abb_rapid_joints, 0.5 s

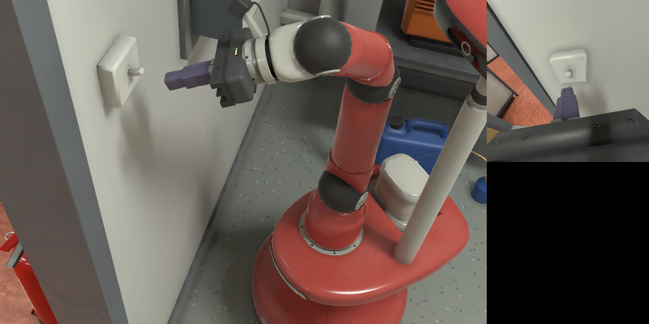R joints -22 -3 5 55 -53 82 -136, 477 12 1156, 77 -50 -39, -55 -84 0, 0. Torso joints 189. Camera 714 613 1753, -33 -54 -77, -88 47 4
MoveAbsJ [-21.5,-2.5,4.7,55.4,-52.9,82.2,-135.8], vmax, fine, tool0;
g_MoveTo 0.0;
Set_torso [189.1];

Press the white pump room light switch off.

MoveAbsJ [-20.6,0.7,3.7,48.1,-51.3,83.4,-139.9], vmax, fine, tool0;
g_MoveTo 0.5;
